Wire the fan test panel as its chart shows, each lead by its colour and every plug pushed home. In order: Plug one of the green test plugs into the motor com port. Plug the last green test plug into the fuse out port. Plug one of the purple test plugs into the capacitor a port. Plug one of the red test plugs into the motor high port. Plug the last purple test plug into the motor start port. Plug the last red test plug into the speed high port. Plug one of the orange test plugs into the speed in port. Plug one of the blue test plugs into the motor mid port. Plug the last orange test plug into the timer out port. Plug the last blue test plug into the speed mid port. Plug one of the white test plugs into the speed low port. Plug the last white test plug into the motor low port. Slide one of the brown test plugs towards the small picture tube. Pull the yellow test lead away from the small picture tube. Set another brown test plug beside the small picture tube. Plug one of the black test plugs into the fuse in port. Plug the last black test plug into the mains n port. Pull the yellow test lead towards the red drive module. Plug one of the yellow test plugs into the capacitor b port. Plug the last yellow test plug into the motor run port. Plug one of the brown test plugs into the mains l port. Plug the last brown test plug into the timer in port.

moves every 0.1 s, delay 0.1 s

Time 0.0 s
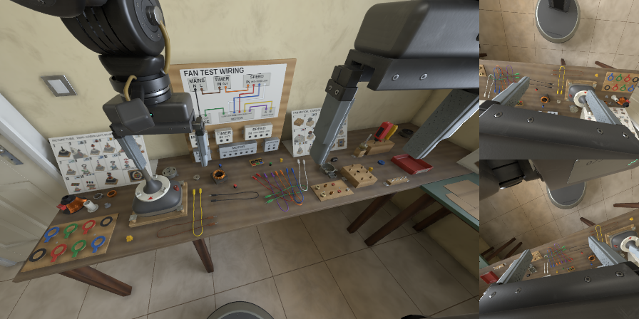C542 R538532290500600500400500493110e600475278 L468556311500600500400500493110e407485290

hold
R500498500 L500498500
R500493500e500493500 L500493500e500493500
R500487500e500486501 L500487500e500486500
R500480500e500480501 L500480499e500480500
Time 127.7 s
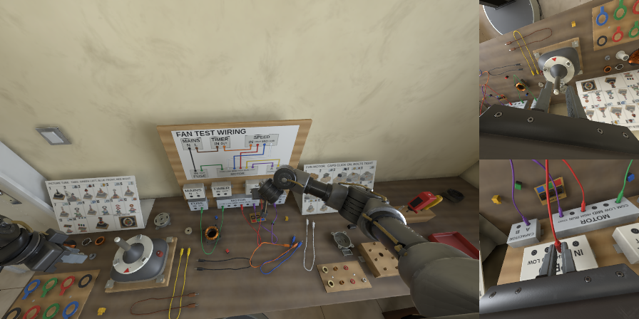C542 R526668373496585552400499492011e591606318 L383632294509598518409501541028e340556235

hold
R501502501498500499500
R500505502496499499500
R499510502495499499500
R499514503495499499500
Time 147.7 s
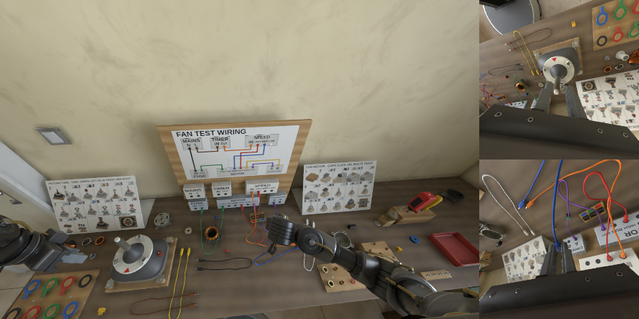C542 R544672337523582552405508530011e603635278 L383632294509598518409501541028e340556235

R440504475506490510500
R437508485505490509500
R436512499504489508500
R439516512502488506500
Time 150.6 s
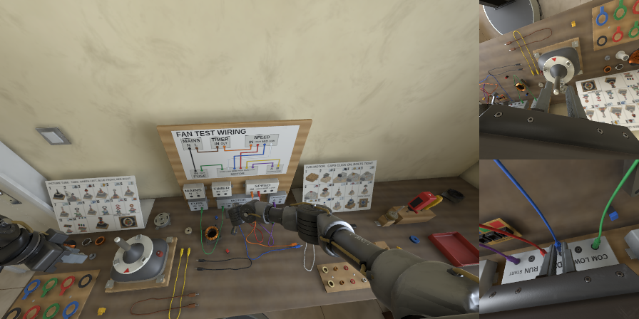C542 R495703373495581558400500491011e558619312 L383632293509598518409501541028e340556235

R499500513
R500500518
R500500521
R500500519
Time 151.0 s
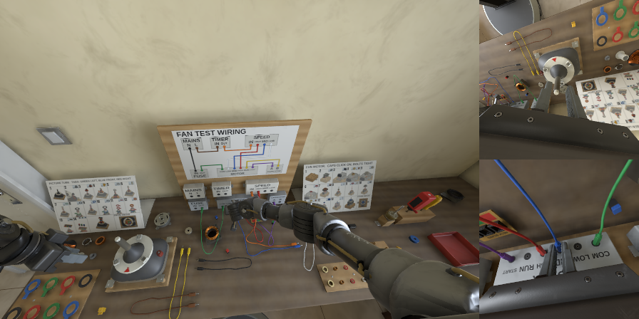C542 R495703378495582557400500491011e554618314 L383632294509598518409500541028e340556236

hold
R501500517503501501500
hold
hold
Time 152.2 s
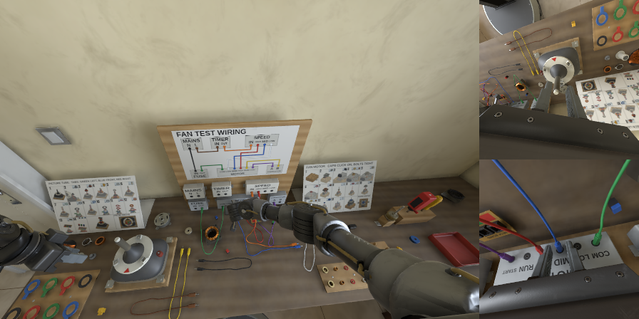C542 R495703377496581558400500492028e554618313 L383632294509598518409501541028e340556235

hold
hold
hold
R501494493e509497503
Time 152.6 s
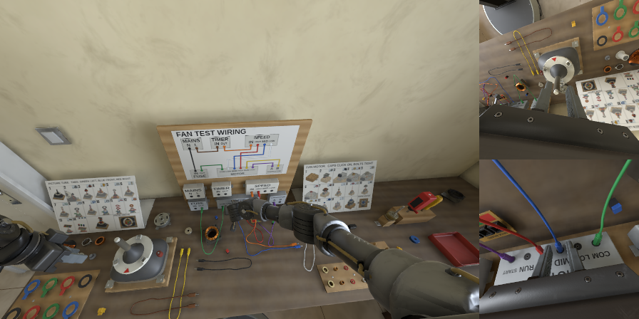C542 R495703377496581558400500492028e554618312 L383632293509598518409501541028e340556235

R502488485500500501472
R506480475500501501500
R510475466500504502500
R518472460501510503500
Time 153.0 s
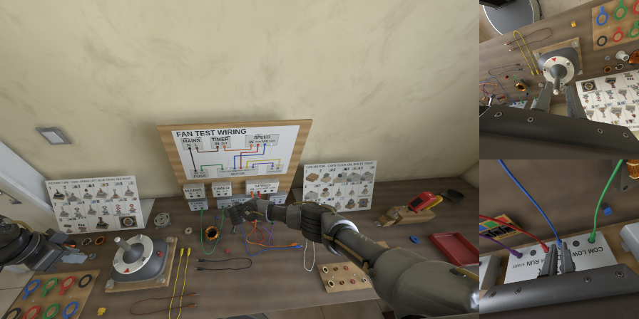C542 R496697369495581558400499493001e561618313 L383632293509598518409501541028e340555235

R526474458502515504500
R532478458502518505500
R536481461501520506500
R540485464500522507500
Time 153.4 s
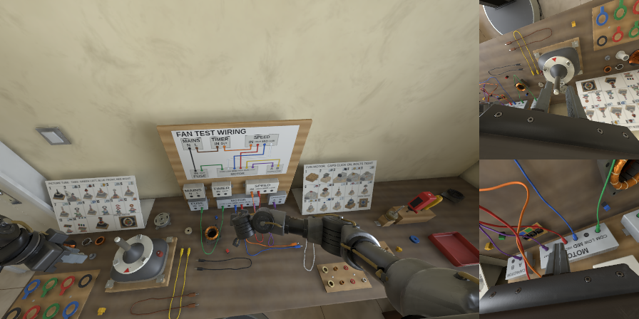C542 R506687353502580560401493513000e576625305 L383632294509598518409501541028e340556235

R543488469499523506500
R545494476498524505500
R547499483496525503500
R547505489494526502500
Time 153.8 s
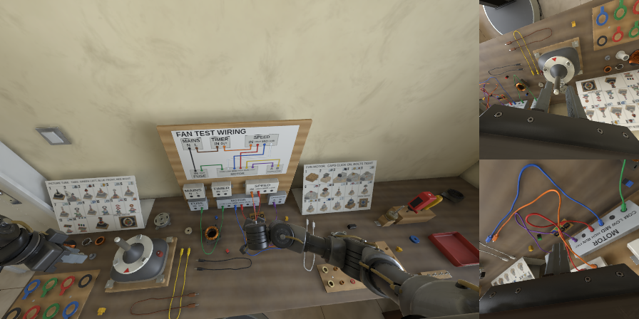C542 R524683341514582556412485544000e588633291 L383632294509598518409501541028e340556235

R545509492493526501500
R544513493493525499500
R542516492494525498500e497509479
R540518491495526496500e497506486
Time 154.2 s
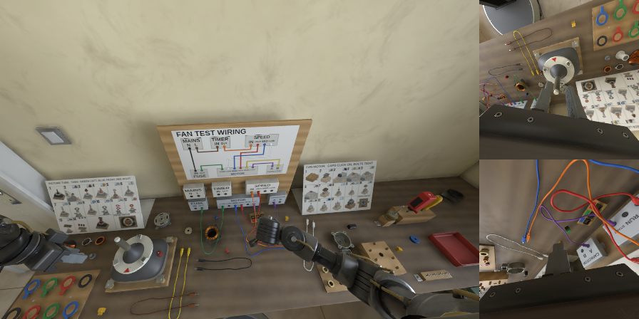C542 R542687337531587539433490573000e592639277 L383632294509598518409501541028e340556235

R538519490496526495500
R536520490497525494500
R533520490499523494500
R527520491500520494500
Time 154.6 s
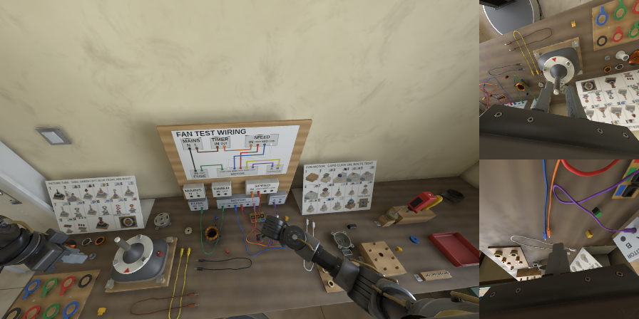C542 R557695333547586521463498593000e591641273 L383632294509598518409501541028e340556235

R522519493500515494500
R514516496500510496500
R508513497500506498500
R503508498
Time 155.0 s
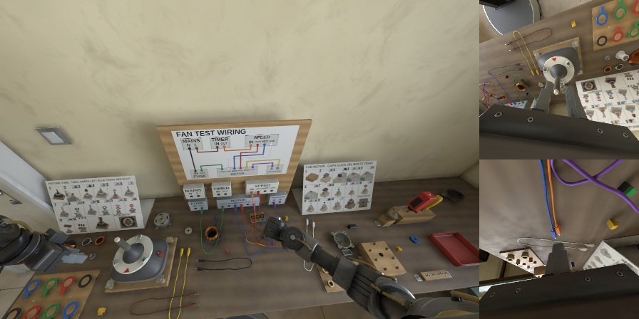C542 R565702331556582511482500598000e591641274 L383632294509598518409501541028e340556235

R501504499
R500502500
hold
hold
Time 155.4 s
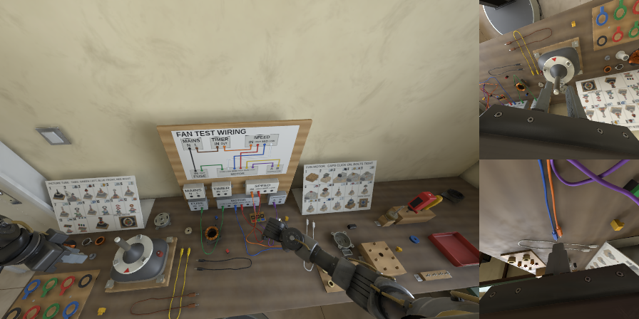C542 R566704330557582510483500599000e590641274 L383632294509598518409501541028e340556235

hold
R499504501
R499508501
R497514502
R497517503
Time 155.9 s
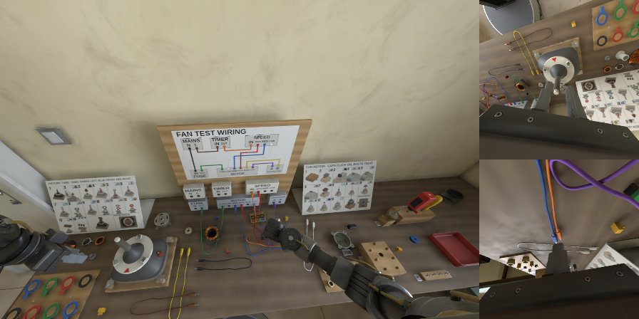C542 R565706331557582510483500599000e590641274 L383632294509598518409501541028e340556235

R497514503500499500500
R498509502
R499505501
R500503500500500500517
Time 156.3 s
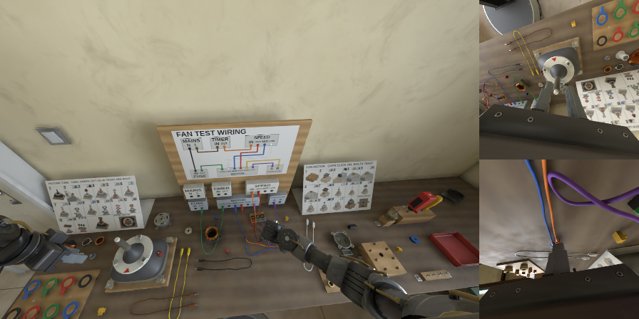C542 R564711332557582510482500598000e587641276 L383632293509598518409501541028e340556235

hold
hold
hold
hold
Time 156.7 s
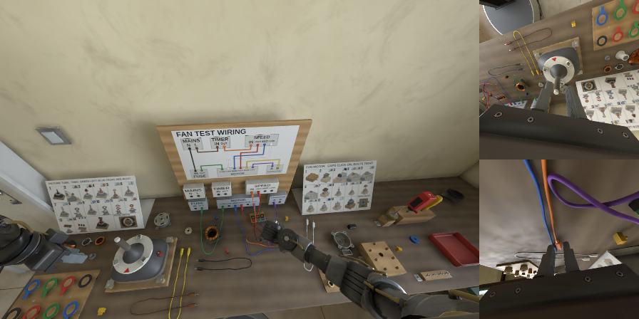C542 R564712332557582510482500598017e587641276 L383632294509598518409501541028e340556235

hold
R500501500
R500506500
R500510500
R501509499
R501505500
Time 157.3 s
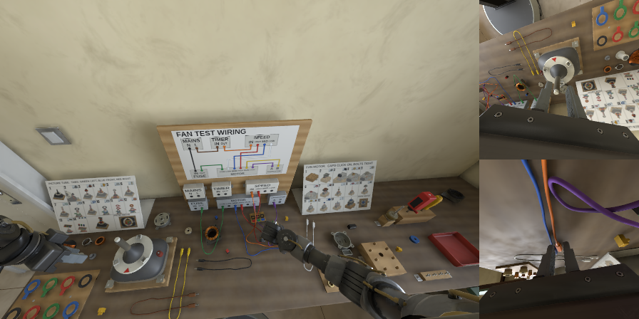C542 R564714332557582510482500598017e586641277 L383632294509598518409501541028e340556235

R504502501
R508501501
R511501502
R510501502
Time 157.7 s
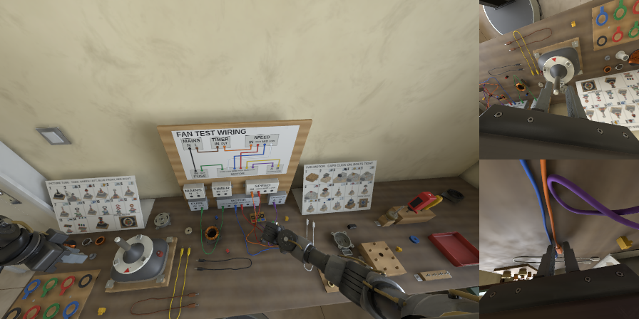C542 R566715332557582510482500598017e587641277 L383632294509598518409501541028e340556235

R508501501
R505501500
hold
hold
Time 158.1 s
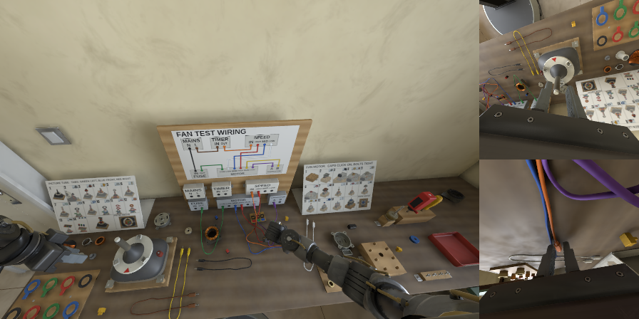C542 R569715333557582510482500598017e588641276 L383632294509598518409501541028e340556235

R501502500500500500483
hold
hold
hold
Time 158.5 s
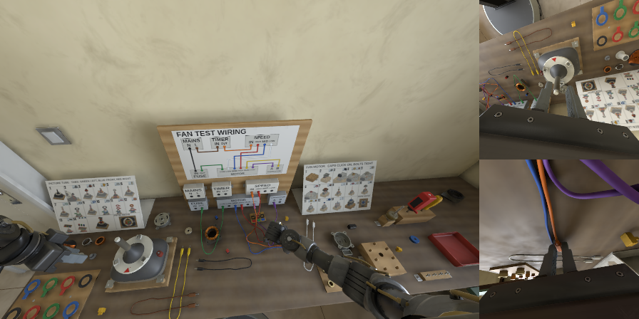C542 R569715333557582510482500598011e589641276 L383632294509598518409501541028e340556235

hold
hold
R500493501502499501500
R499484500504497503500
R494474492507495506500
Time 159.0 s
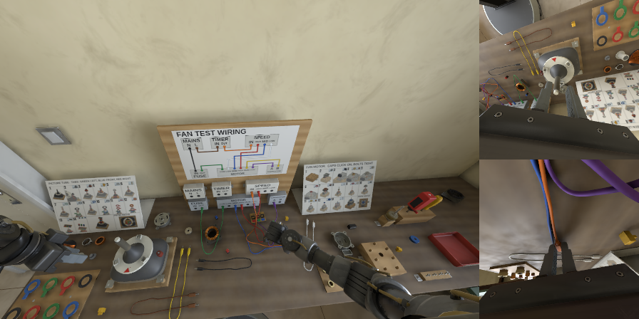C542 R569713332556582512481499598011e589641276 L383632293509598518409501541028e340556235

R489467483510492508500
R481462478511488508500
R476460479511485507500
R470459482509483506500e524485508
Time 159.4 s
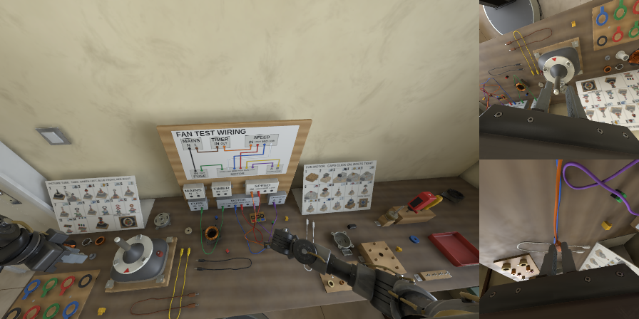C542 R563700326544585530469483594011e602638271 L383632294509598518409500541028e340556235

R466458486508482506500e514488511
R460459490505482506500e501495510
R457460493503482505500
R453464497500482505500
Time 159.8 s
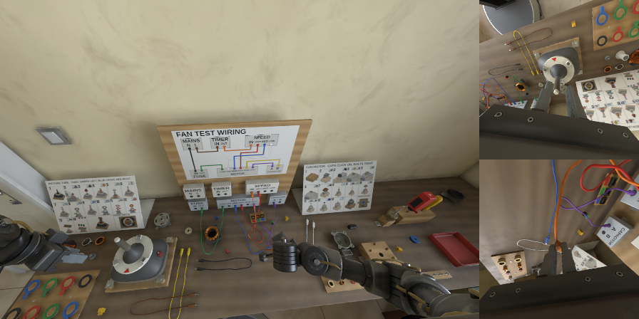C542 R549683320527584547449471581011e609633274 L383632293509598518409501541028e340556235

R452467501499481504500
R449471506498480503500
R448475510498480502500
R448480515499479502500
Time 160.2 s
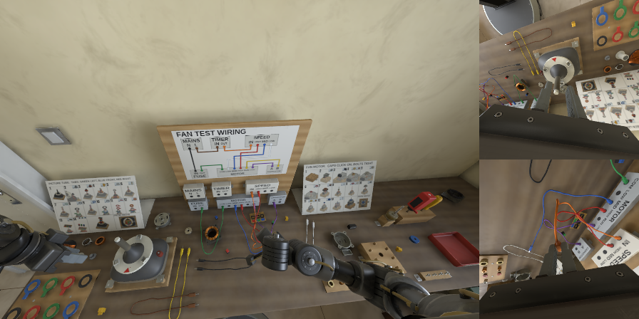C542 R529670322510586550431469565011e599637275 L383632294509598518409500541028e340556235

R449483520500478500500
R452487525501477498500
R453490528501477497500
R456493531503477495500
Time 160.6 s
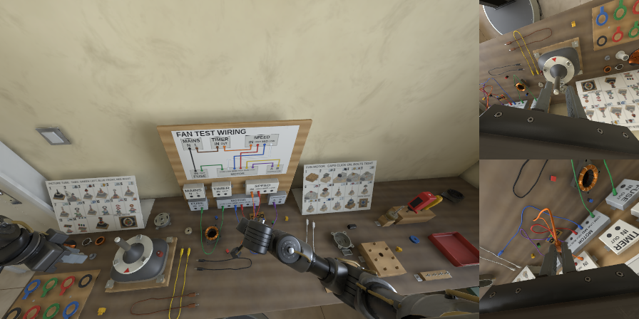C542 R508664330495586550414471541011e582642276 L383632294509598518409500541028e340556235

R458495533504477492500
R462497536505477488500
R466498537505478485500
R473500543505481485500
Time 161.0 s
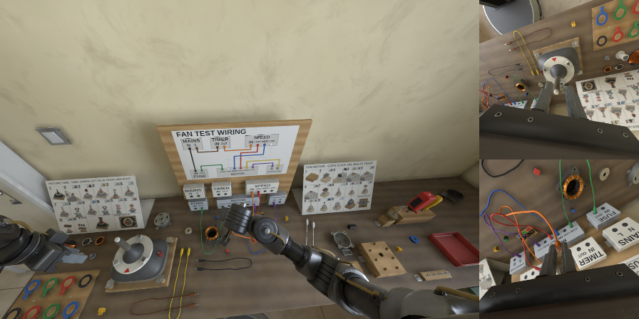C542 R492662344490585552402482510011e565641283 L383632294509598518409500541028e340556235

R480502547504486486500
R488503545503491491500
R493503538502495495500
R498503527
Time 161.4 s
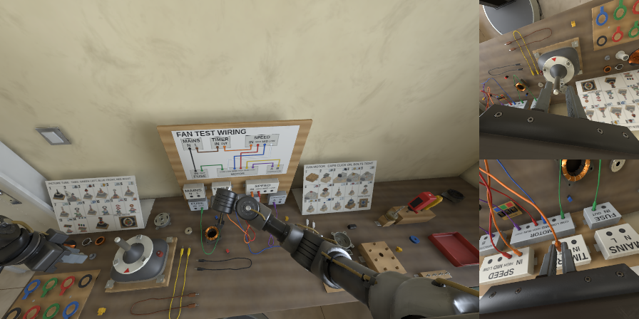C542 R484663362494584555400499492011e555633296 L383632293509598518409501541028e340555235

R500502517
R501501510
R501500505
hold
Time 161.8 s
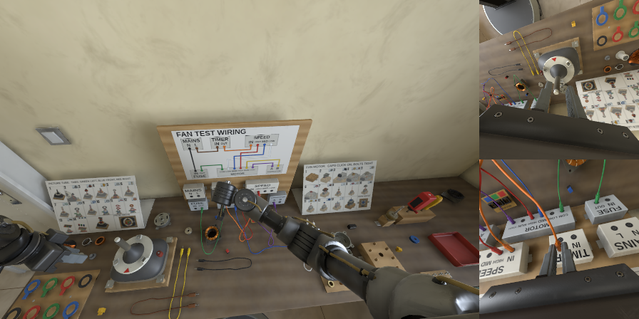C542 R483663368494583555400499491011e552630300 L383632294509598518409501541028e340556235

hold
hold
R500504501500500499500
R500508501
R500514501499500499500
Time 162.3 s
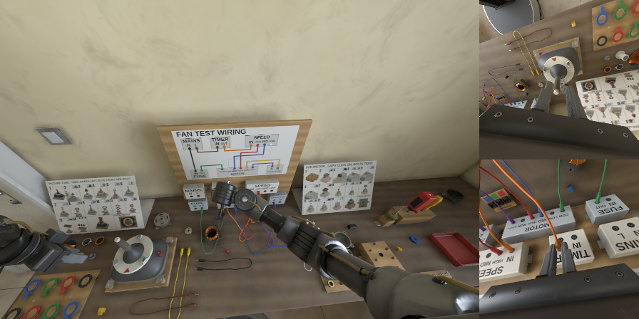C542 R483664369495583555400500491011e552629301 L383632294509598518409501541028e340556235

R500519501
R499520503
R499518504
R500512504
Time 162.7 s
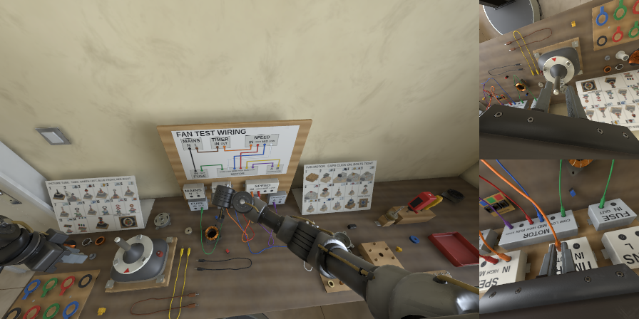C542 R483672370496584554400501491011e552629301 L383632294509598518409501541028e340556235

R500507504
R500502506
R499500508
R499499510
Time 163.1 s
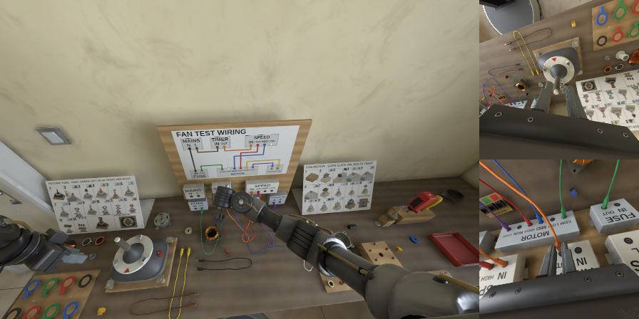C542 R483674372496584554400501491011e552628302 L383632294509598518409501541028e340556235

R499499514
R498500522
R497500530
R498500530e497486515
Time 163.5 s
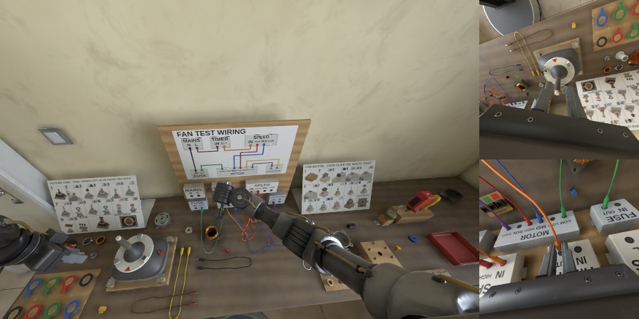C541 R482674376497585552400501491012e548627305 L383632294509598519409500541028e340556238

hold
R500503504500500500500
hold
hold
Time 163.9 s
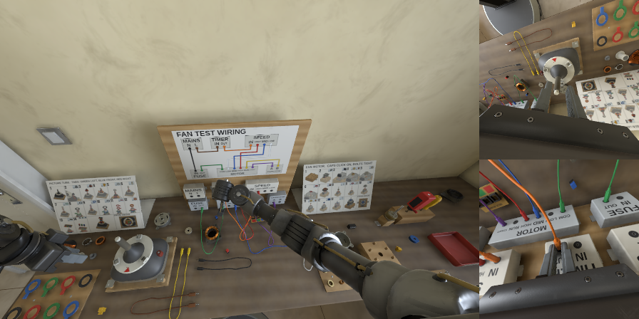C542 R482674378496585552400501491011e547625306 L383632294509598518409500541028e340556236

hold
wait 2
R500502503
hold
R500501501
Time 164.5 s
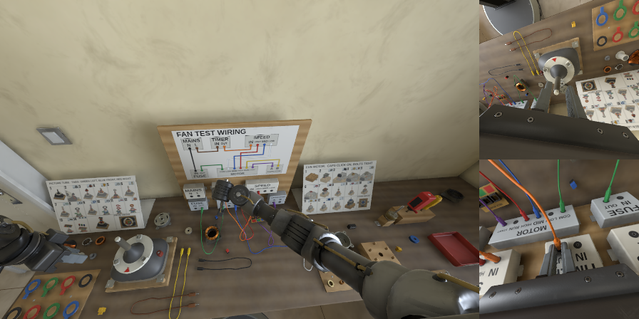C542 R482674378497585553400501491011e547625305 L383632294509598518409500541028e340556236

hold
R501501500
R501501499
R501501498499500500510
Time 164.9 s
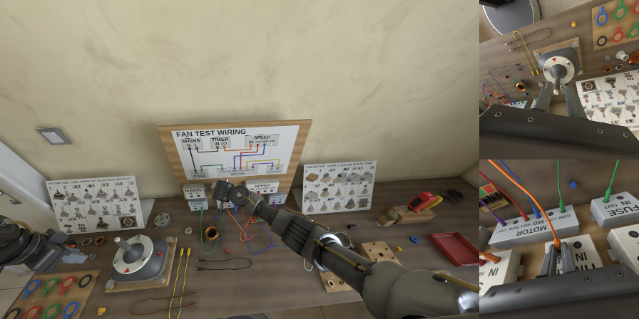C542 R482674377496585553400501491011e548625305 L383632294509598518409501541028e340556235

R501501498499500500507
hold
R500499500
hold
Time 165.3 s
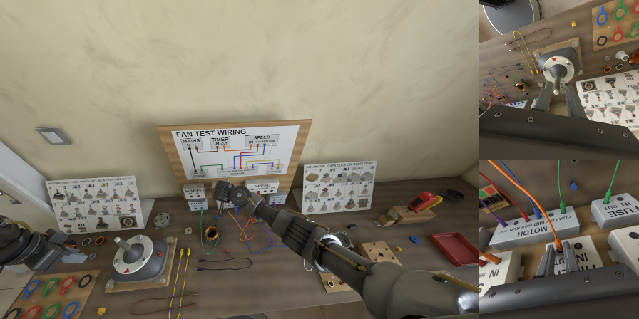C542 R482674377496585552400501491018e548625304 L383632294509598518409501541028e340556235

R500500497
R500500495
hold
hold
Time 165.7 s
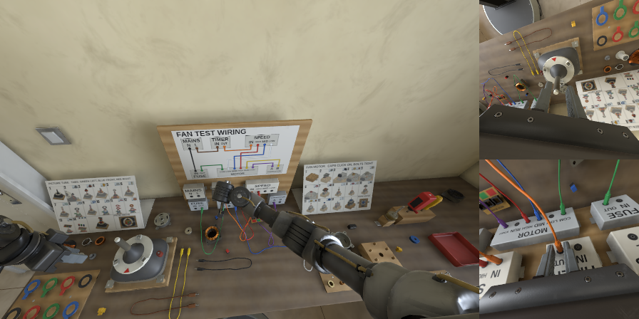C542 R483674376496585552400501491018e548626303 L383632293509598518409501541028e340556235

R501500500500500500482
hold
hold
hold
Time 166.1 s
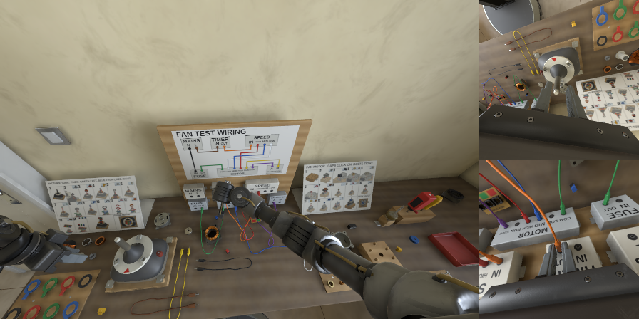C542 R483674375496585552400501491011e549626303 L383632294509598518409501541028e340556235

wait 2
R499500507499501500500
R498500513499502501500
R498500515499502501500
R499499516
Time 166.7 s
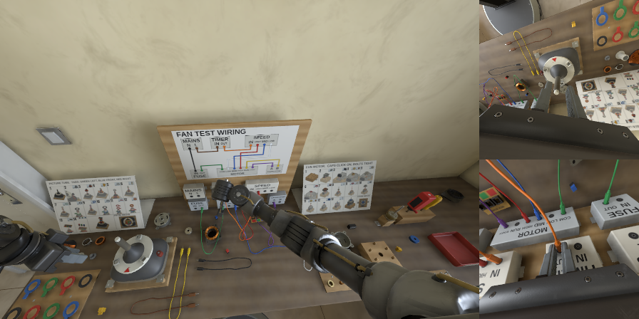C542 R482674377497586550400501492011e546625305 L383632294509598518409500541028e340556236

hold
hold
hold
hold
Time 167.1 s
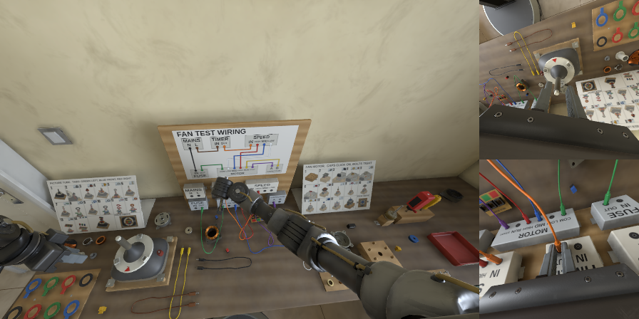C542 R482674378498588548400501493011e544624306 L383632294509598519409500541028e340556237

hold
R499500508
R500500503
R500500500
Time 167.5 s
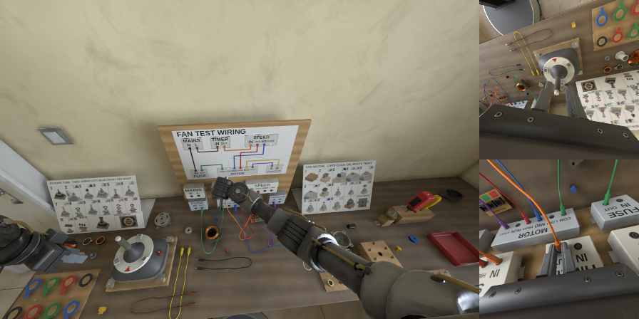C542 R482674378498587548400501493011e545625306 L383632294509598518409500541028e340556237

R500500498502500501517
R500500498
hold
hold
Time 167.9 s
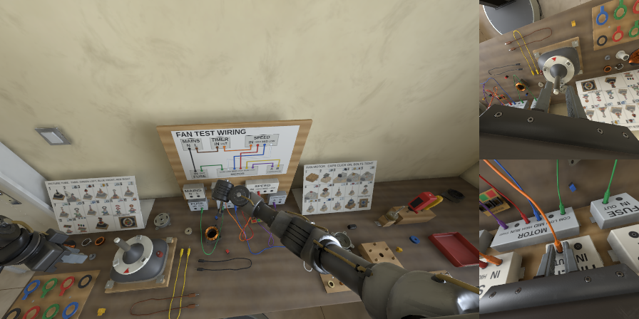C542 R482674376497586551400500493023e547626303 L383632293509598518409501541028e340556235

hold
hold
R501494494
R503488485
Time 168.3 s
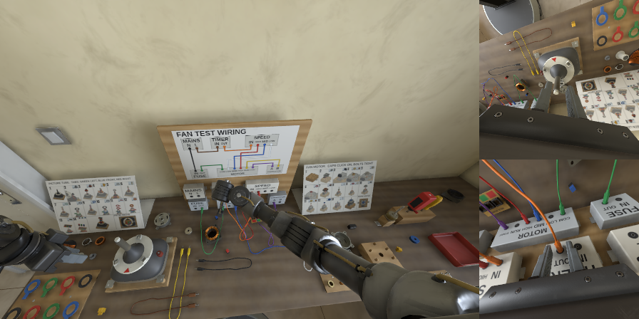C542 R482674376497586551400500493028e547626303 L383632293509598518409501541028e340556235

R508483473499502500500
R516484464498505500500
R529493460498510501500
R540505459497514501500
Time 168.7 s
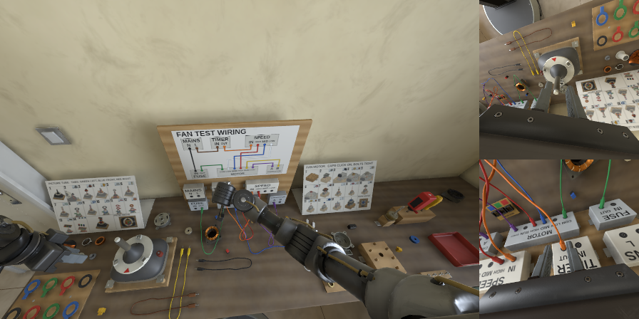C542 R485669366498587550400500496028e551631298 L383632294509598518409501541028e340556235

R547514463496517501500
R549518467497518501500
R551520471498520501500
R551520474499521501500
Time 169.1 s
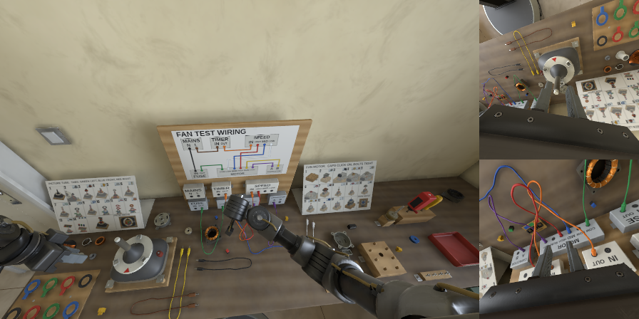C542 R502672351506588546402498517028e564639287 L383632294509598518409501541028e340556235

R551519479500522502500
R551519483501523502500
R551518487502524502500
R550517489503524502500
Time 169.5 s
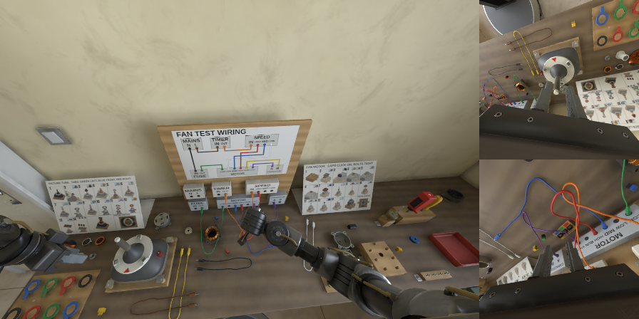C542 R523680342517589543412495547028e581640281 L383632294509598518409501541028e340556235

R549516491502525501500
R547516491501526501500e521499488
R544516491500526500500e514500488
R543516490499527498500e510500489
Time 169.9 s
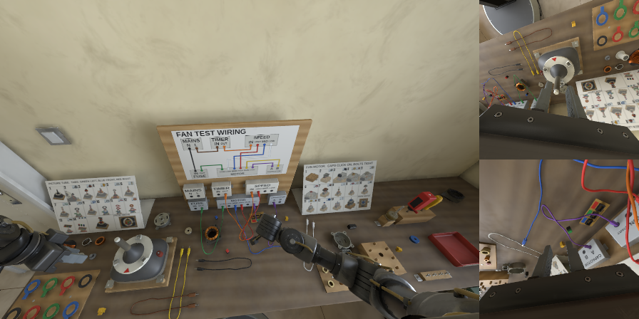C542 R543687338530588537434491574028e593639277 L383632293509598518409501541028e340556235

R541516489498527496500e505501492
R539516489498526495500
R537516489498525494500
R535517489497524494500
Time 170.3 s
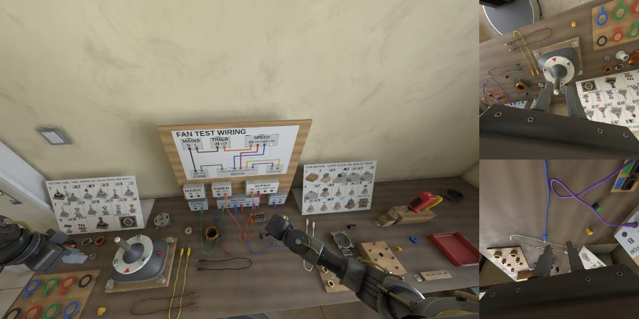C542 R560694334544587521465495594028e596639273 L383632294509598518409501541028e340556235

R528516490498520494500
R521515492498515494500
R513513495499510495500
R508511497499506497500
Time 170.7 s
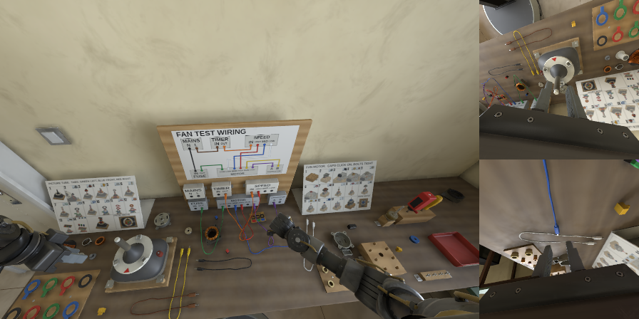C542 R572700329555583504494500600028e595640273 L383632294509598518409500541028e340556235

R503507498500503499500
R501504499
R500502500500500500500
hold
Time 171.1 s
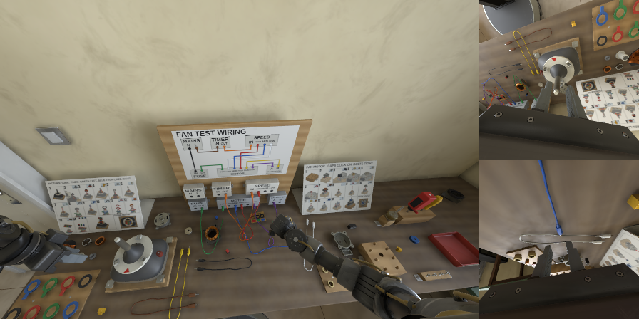C542 R574704328558582500500500600028e594640273 L383632293509598518409501541028e340556235

hold
hold
R503505501
R505511502500501500500
R507518502
